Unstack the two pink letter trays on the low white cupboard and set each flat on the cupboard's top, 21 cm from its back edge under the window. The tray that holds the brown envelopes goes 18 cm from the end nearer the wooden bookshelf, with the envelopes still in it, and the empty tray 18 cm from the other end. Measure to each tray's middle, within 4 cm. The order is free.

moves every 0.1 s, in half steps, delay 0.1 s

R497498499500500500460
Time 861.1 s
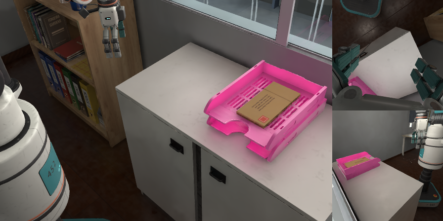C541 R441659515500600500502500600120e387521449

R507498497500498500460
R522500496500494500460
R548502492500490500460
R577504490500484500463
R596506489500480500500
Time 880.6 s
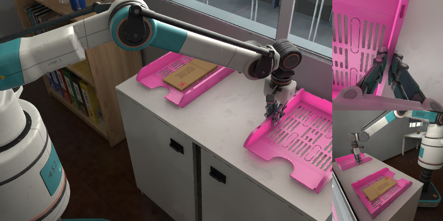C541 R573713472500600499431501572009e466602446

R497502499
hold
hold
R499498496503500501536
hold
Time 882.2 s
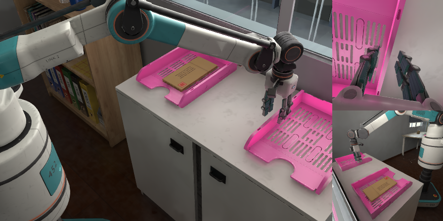C541 R573701471500600500431500572046e463591445

R469410492
R455418489
R448432488
R448448488
R462466489
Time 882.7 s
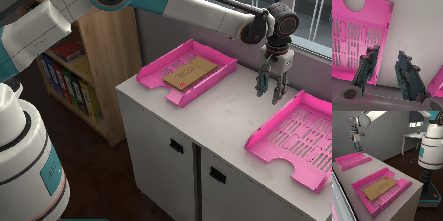C541 R562680469501600500431500572045e454568443

R476478492
R490488495
hold
hold
hold
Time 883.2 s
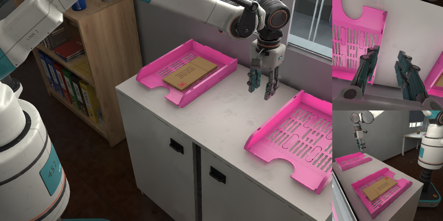C541 R558676468500600500431500572045e452564443

hold
hold
hold
hold
hold
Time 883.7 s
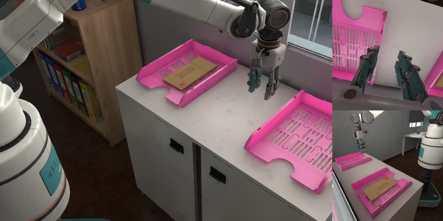C541 R558676468500600500431500572045e452564443

hold
hold
hold
hold
hold
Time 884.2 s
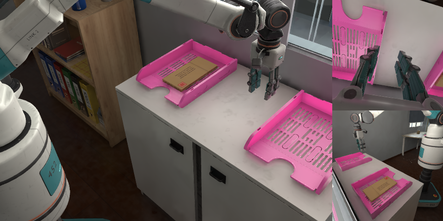C541 R558676468500600500431500572045e452564443

done
